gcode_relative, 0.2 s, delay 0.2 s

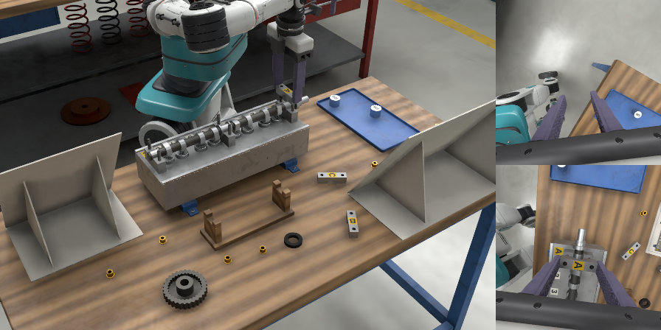R 342 -170 179, 0 0 -100, 81 -59 0, 71. L 320 240 227, 0 0 -100, 100 1 0, 50. Base. Camera 717 -1449 995, -28 73 -62, 94 35 0

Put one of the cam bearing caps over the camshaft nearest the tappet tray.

T1 G91 G1 X0.2 Y0.1 Z-4.8 A0.0 B0.0 C0.0 S61.1
